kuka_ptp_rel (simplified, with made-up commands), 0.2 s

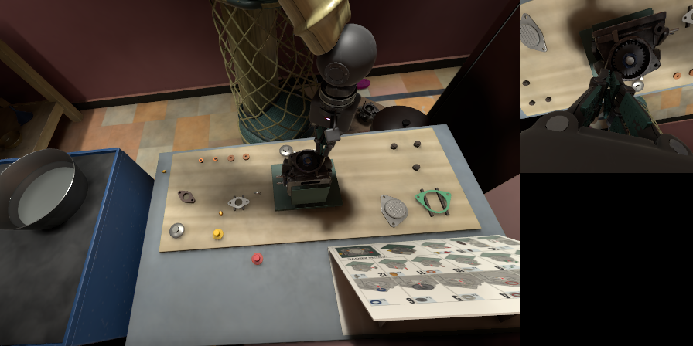R joints 146 42 -5 109 128 40 90, 638 -523 181, 0 0 -100, -97 -25 0, 4. Torso joints 742. Camera 785 -843 670, -39 29 -87, 74 67 -10

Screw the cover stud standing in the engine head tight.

PTP_REL {A1 -0.37, A2 -1.38, A3 -0.83, A4 -0.17, A5 2.09, A6 -1.20, A7 6.03}
GRIP(0.0)
